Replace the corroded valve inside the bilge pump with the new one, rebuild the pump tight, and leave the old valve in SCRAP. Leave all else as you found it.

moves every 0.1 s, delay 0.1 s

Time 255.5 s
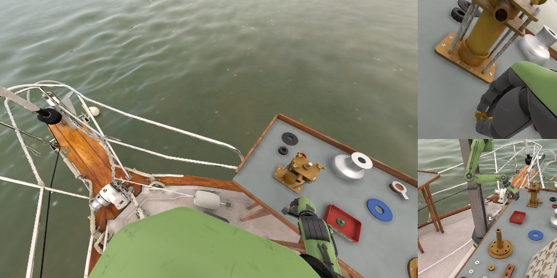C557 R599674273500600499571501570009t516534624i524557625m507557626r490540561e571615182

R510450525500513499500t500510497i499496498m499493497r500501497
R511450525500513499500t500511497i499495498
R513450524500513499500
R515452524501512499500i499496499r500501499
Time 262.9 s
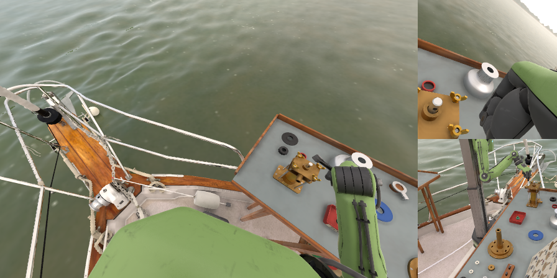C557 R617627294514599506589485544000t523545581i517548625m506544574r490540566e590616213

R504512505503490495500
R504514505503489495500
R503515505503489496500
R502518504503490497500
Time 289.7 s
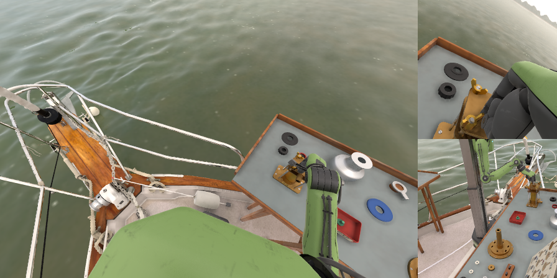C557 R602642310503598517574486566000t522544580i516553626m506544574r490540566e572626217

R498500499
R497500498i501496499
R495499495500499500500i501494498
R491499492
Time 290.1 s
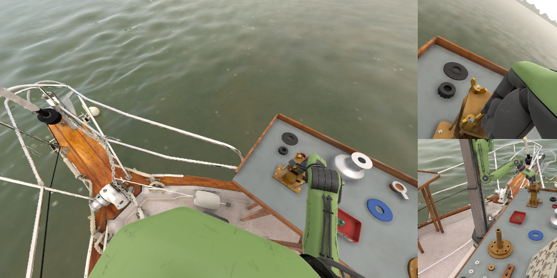C557 R602642310503599517574486565000t522544580i516553626m506544574r490540566e572626217

R488499490500498500500i501493498
R487499490500497500500i502488496
R486499492i503484495
R486499496501497500500i503483495
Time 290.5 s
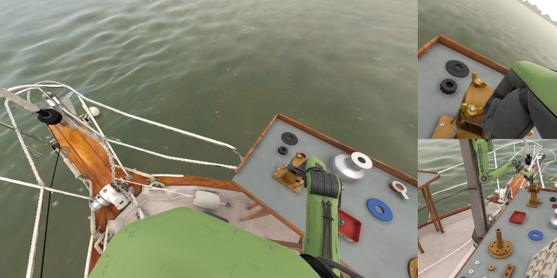C557 R599642306503599517573487567000t522544580i516558627m506544574r490540566e570626213

R488499498i501495498
R493500498500498500500i499503501
R497501497i499502501
R499501498500499500500i499505502
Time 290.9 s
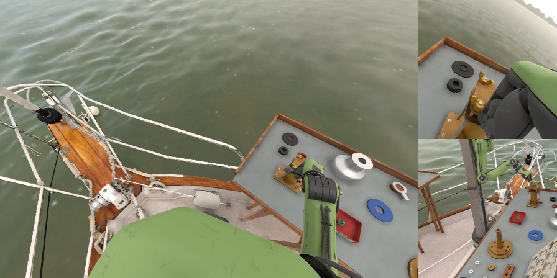C557 R596642304503598517571486569000t521543580i518544623m506544574r490540566e570626210

R498500499i500502501
R497499500i500502501
R497499500
R498500499
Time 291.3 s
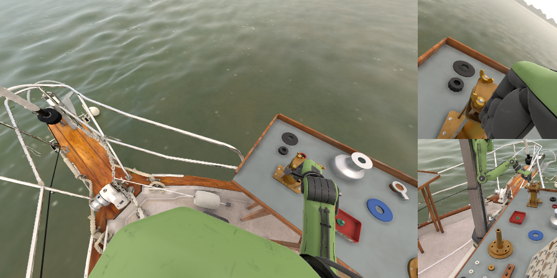C557 R595642304502598517571486569000t522544581i518548624m506544574r490540566e569626209

R499501499500499500500
hold
hold
hold
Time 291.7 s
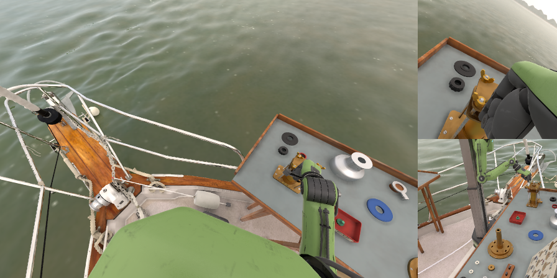C557 R594642303502598517570486570000t522544580i518547624m506544574r490540566e568626209

R500490500500501500500
R500480499500503500500
R501474500500503500500
R502475501500503500500
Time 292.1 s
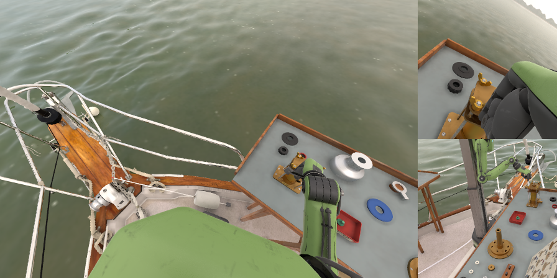C557 R594638303503598518571486569000t522544581i518547624m506544574r490540566e569626211

R509482503500503498500
R518491504500503497500
R529497505501503495500
R537499507502503493500
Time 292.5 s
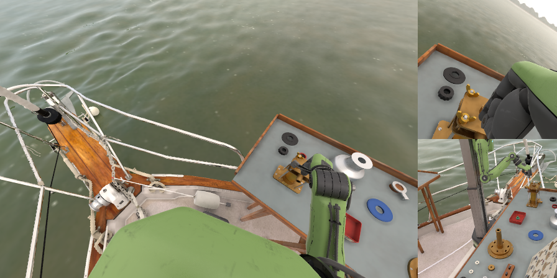C557 R598630304506598517574484565000t522544581i518547624m506544574r490540566e575625215

R544500509503503492500
R546500509503502491500
R543499508502501491500
R538500507502500493500
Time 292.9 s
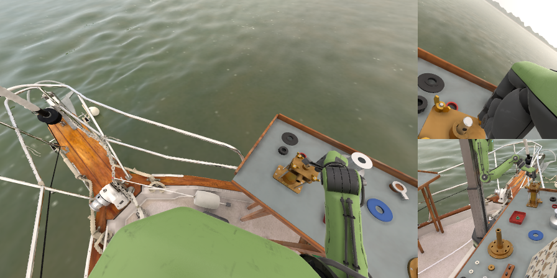C557 R616630308517596520574474562000t522544580i518547624m506544574r490540566e585619214

R528503505502499495500
R519508503501498496500
R510516501500497498500
R504523500500496499500
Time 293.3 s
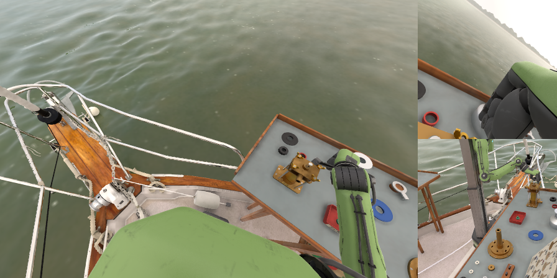C557 R629632310525594522571466562000t522544581i518547624m506544574r490540566e591615213

R501523500500495500500
R500518500
R499510500500498500500
hold
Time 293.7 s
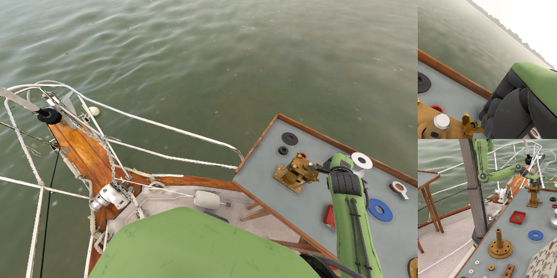C557 R630641310524594523567466566000t522544581i518547624m506544574r490540566e589616210

R500500500
hold
R499500498
R494500489500499500500
R489500481500498500500
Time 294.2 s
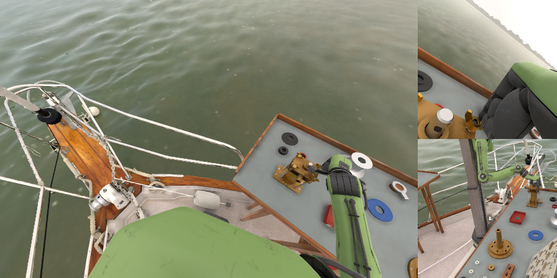C557 R630642310524594524566466567000t522544581i518547624m506544574r490540566e589616210

R485500482500497500500
R483500489500496500500
R483500503501496500500i500497499
R486500515500497500500i500497499
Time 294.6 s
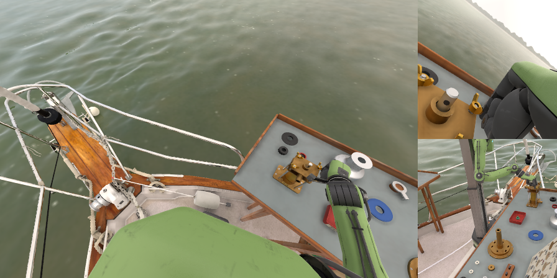C557 R625642304523594524564466569000t522544581i517550625m506544574r490540566e589613201

R493500523
R501500525
R509500520500501500500
R515501512500503500500
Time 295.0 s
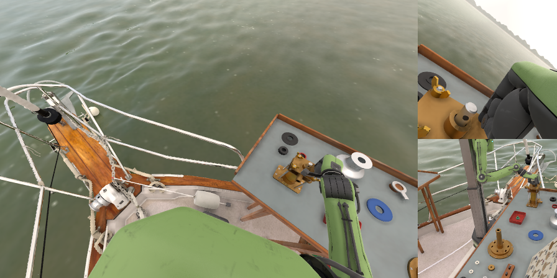C557 R622642311523594525562466571000t522544580i518544623m506544574r490540566e585619209

R517501499500504500500
R514501487500504500500i499503501
R507500478i499504501
R499500474500500500500i499503501
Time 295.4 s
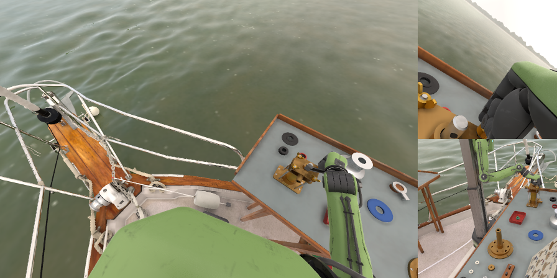C557 R628642312524594524565466568000t522544581i517546624m506544574r490540566e587618211

R490501478500498500500
R484501485500496500500
R482500499500496500500
R484500512500497500500i500496499
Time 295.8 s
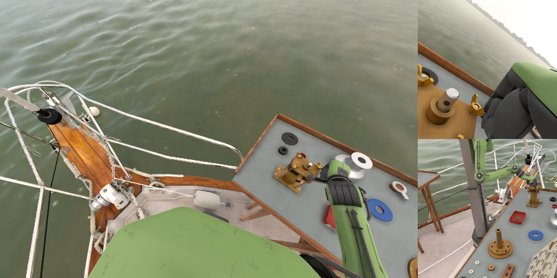C557 R625642304523594525563466569000t522544580i516552626m506544574r490540566e589613201

R492500522
R500500526i500496499
R508500522500501500500
R514500514500503500500
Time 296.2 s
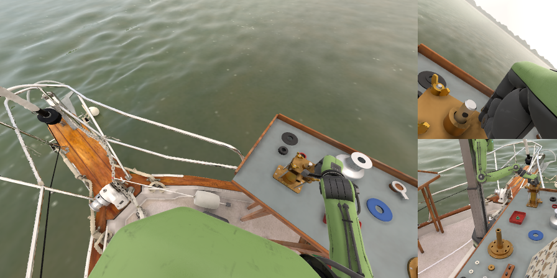C557 R622642311523594526562466571000t522544580i518545624m506544574r490540566e585619209

R516500501500503500500i499502501
R515500489500503500500i499502501
R508501479500502500500i499503501
R500501475i499503501
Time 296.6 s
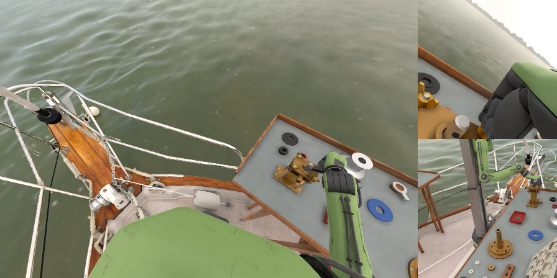C557 R628642312524594525565466568000t522544581i518546624m506544574r490540566e587618211

R492501477500499500500
R485500484500497500500
R482500497500496500500
R484500509500496500500i501496499
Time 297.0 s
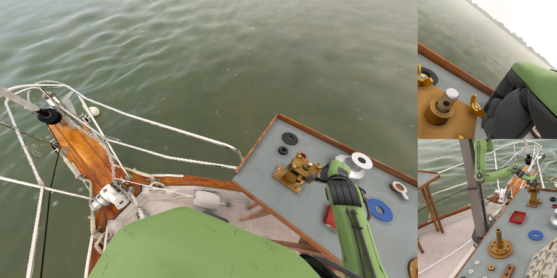C557 R625643304523594525564466569000t522544580i516552626m506544574r490540566e589613202

R491500520i501495498
R498500525i501495498
R506500523500501500500
R513500516500502500500i500501500
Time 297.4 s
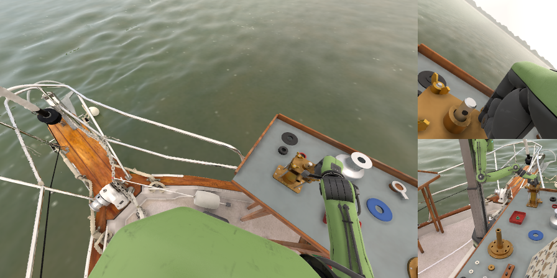C557 R622643311523594526561466571000t522544581i518543622m506544574r490540566e585618208

R516500503500503500500i499502501
R515500491500504500500
R510501480500503500500i499504502
R502501475
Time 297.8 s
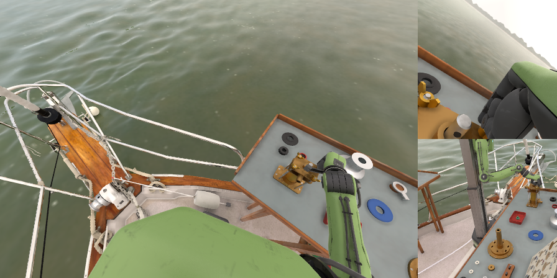C557 R627643312524594525564466568000t522544580i518544623m506544574r490540566e587618211

R493501476500499500500i500499500
R486500482500497500500i500499500
R482500494500496500500
R483500507500496500500i500496499
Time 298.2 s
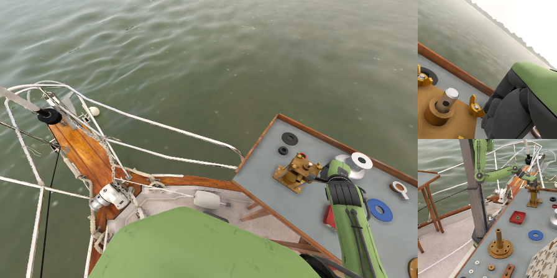C557 R625643305523594525564466569000t522544580i516552626m506544574r490540566e589613202

R489500519i501495499
R497500525499499500500i501495498
R505500523495501499500
R512500517492502499500i499500500
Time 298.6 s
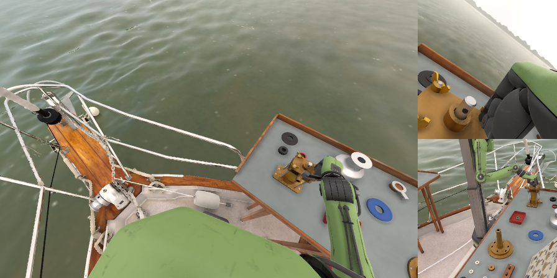C557 R622643310522594526561466571000t522544580i518544623m506544574r490540566e585618208

R514500507490503499500i500501500
R514500498489503499500i500502501
R513498494489503499500i499504502
R511497492489502498500i498507502
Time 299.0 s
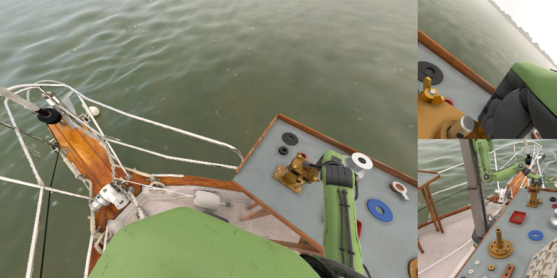C557 R627643313525596512564475573000t522544581i518543623m506544574r490540566e585620218

R507498493489500498500
R503499494490498499500i499504501
R501500497493498499500i499504501
Ri499505501
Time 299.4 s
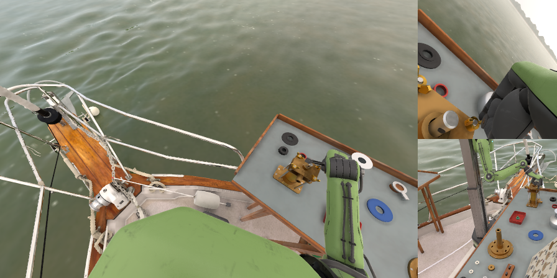C557 R629642310527596497563485576000t522544580i517547624m506544574r490540566e586619224

hold
hold
Ri499505501
R499500498
R497499495
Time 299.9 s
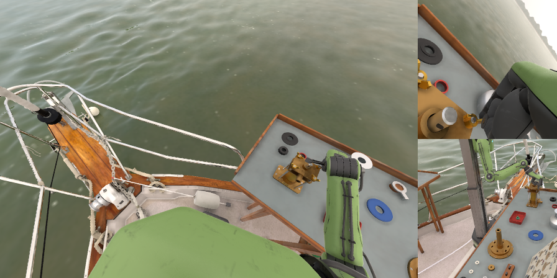C557 R630642310527596495563487577000t522544580i517549625m506544574r490540566e586619224

R494499491500501500500
R492500488
R491500487500500500500
R491500488i500498500
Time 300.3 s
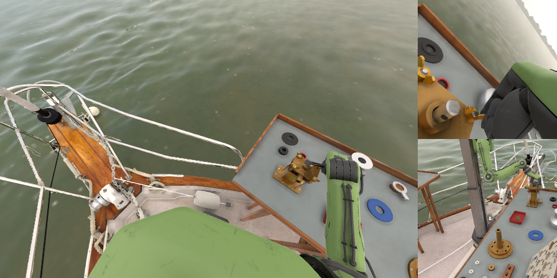C557 R628642307527596495563486576000t522544580i516556627m506544574r490540566e586619221

R491500489
R492500489i501489498
R493500490499500500500i502483496
R494500492i503478495
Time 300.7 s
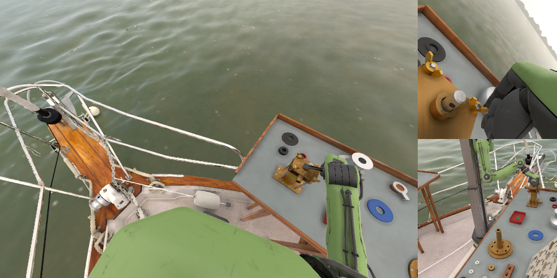C557 R625642304527596495563486577000t522544580i514568629m506544574r490540566e585619217

R494501492500500500500i503476495
R493501491i504474494
R492501490499500500500i504472493
Ri505470492
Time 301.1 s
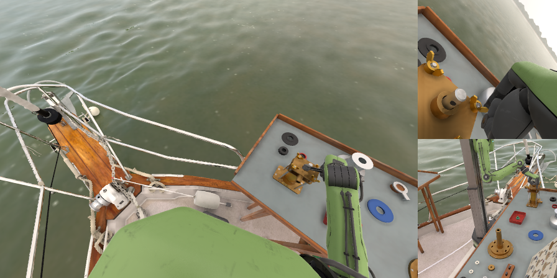C557 R624642303527596496562485577000t522544580i514568628m506544574r490540566e584619215

R492501491i505467491
Ri506466490
R491501491i502465489
Ri497460486
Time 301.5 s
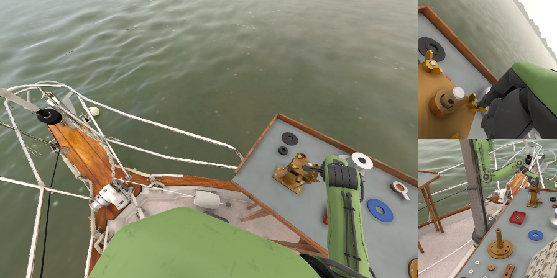C557 R624641303528596496562485577000t522544581i524567629m506544574r490540566e584619215

Ri506459485
Ri509458484
hold
R494501490i509457483
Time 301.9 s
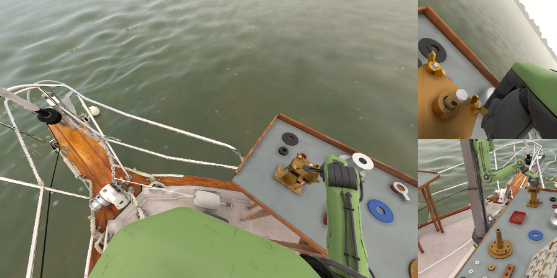C557 R624642303528596496562486577000t522544580i514566628m506544574r490540566e584619214

R499500496499502500500
R506499502i509458483
R511498506499503500500
R512495507499503500500i508467483
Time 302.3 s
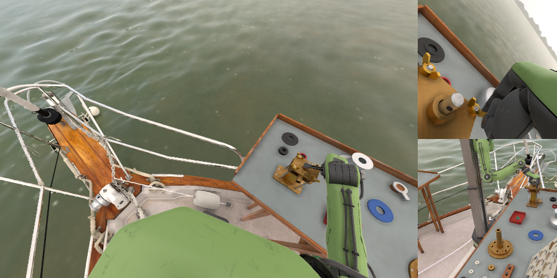C557 R626642306527596495563486577000t522544581i516554626m506544574r490540566e585619218

R507487504500504500500i507473485
R500479499501505500500i507478486
R494478494502506501500
R492483492503507502500i500502501
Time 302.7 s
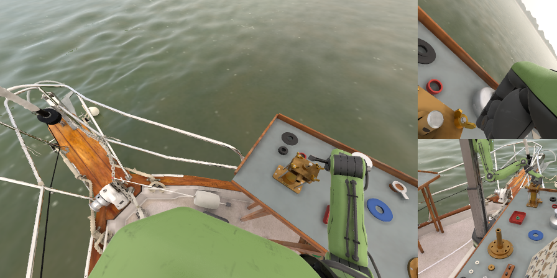C557 R630637309526596494567487573000t521542581i520534618m506544574r490540566e588618225

R490488488504509504500i498508504
R487490485505511505500i498508504
R485490481506513505500i499506503
R484490480507513505500i499504502
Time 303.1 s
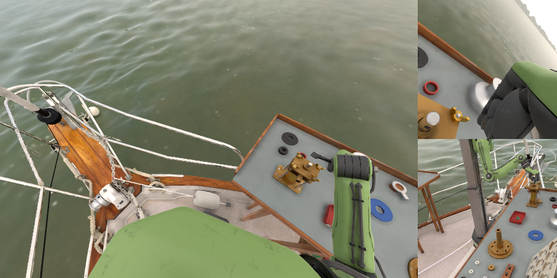C557 R626631304521598496577486563000t521543581i519540622m506544574r490540566e589617222

R484491481507512504500i499504502
R485491482506511504500i499503501
R489493486504508503500i500503501
R492496491503506502500
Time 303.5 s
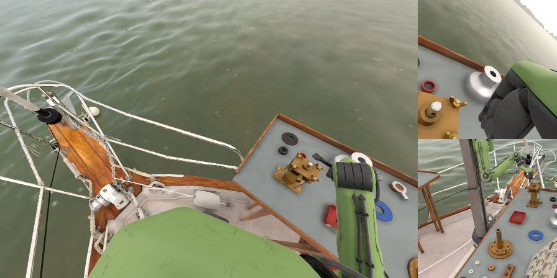C557 R619627296514599504587486546000t522544581i518546624m506544574r490540566e591616216

R496498496
hold
hold
hold
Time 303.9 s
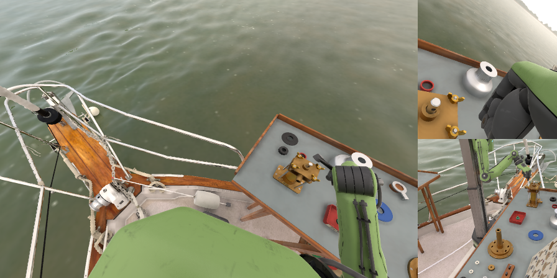C557 R617626293513599506590486541000t522544581i518548624m506544574r490540566e591615214

R497501502500497499500
R493502504501493499500
R488504507502489498500
R485505509502486497500
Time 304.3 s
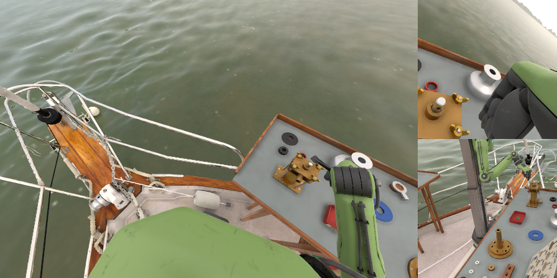C557 R615627295514599507587485547000t522544581i518548624m506544574r490540566e590616213

R483506510502485497500
R481507511503484496500
R479507513504483496500
R478507514504484496500
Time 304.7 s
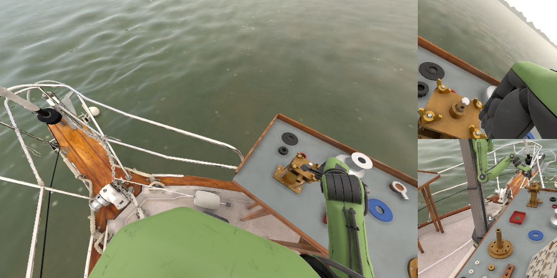C557 R608629299516598514573478565000t522544580i518548624m506544574r490540566e585619209

R476508514504484496500
R475509515505485496500
R477509514505487497500
R480509512504490498500
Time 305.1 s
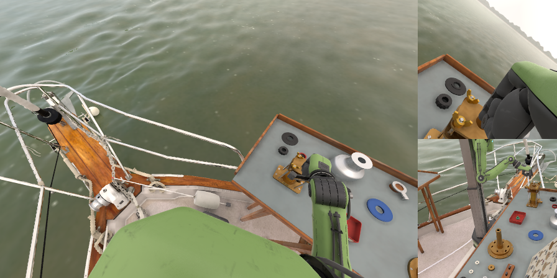C557 R598632306518595524555470578000t522544580i518548624m506544574r490540566e575623207

R486515508503493499500
R492520504502495499500
R497521501501497500500
R499519501500498500500
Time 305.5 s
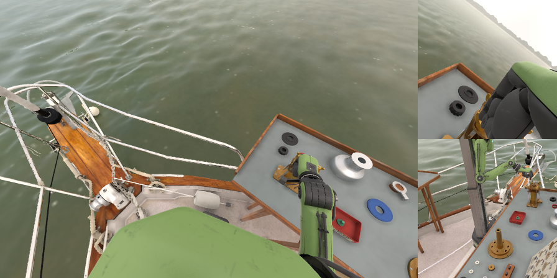C557 R594639309517594530546466582000t522544580i518548624m506544574r490540566e567626205

R500511507
R501504514
R504500516
R507500514500502501500i499503501
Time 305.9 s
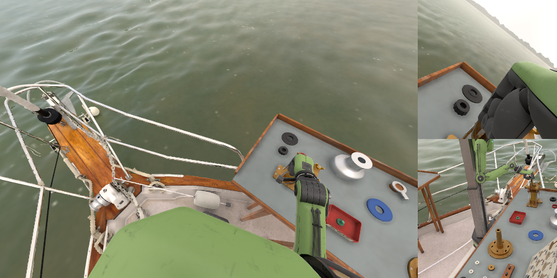C557 R594643313516594530545466583000t522544580i518543623m506544574r490540566e564627208

R512500509499505503500i498508503
R516500504497508505500i498510504
R518500498496510506500i497512505
R519502493496511507500i497515506
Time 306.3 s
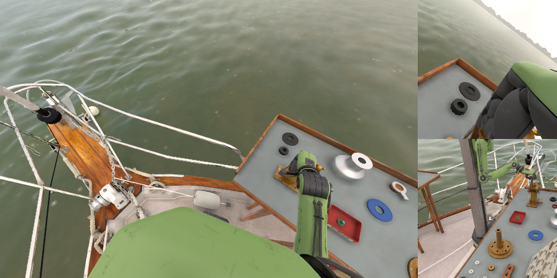C557 R599643315514596526553471579000t521543581i520533618m506544574r490540566e568627213

R519502492496512507500i496518508
R516501493496512508500i496521509
R510502495496511507500i495524510
R507503495496509506500i495525510
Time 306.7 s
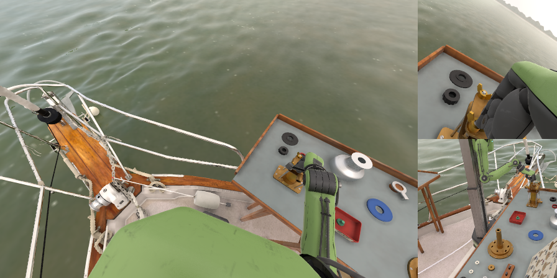C557 R602642311507598520569481570000t522543581i520533617m506544574r490540566e572626215

R507503495498506504500i495526509
Ri495527508
R508504496i495529509
hold
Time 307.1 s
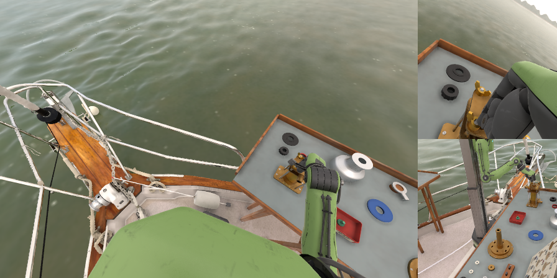C557 R602641310503598518574486566000t522544581i519537618m506544574r490540566e573626217

Ri497514504
R497500496i502489498
R490499493500499500500i502486497
R488499492500498500500i502488498
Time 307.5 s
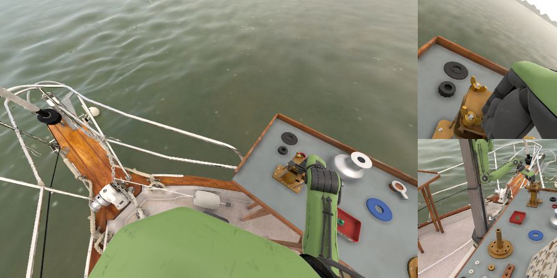C557 R601642309503598517574486566000t522544580i516558627m506544574r490540566e571626216

R490499491500498500500i501494499
R491500492500498500500i501492498
R491501492499498500500i502488497
R490501492i502485496
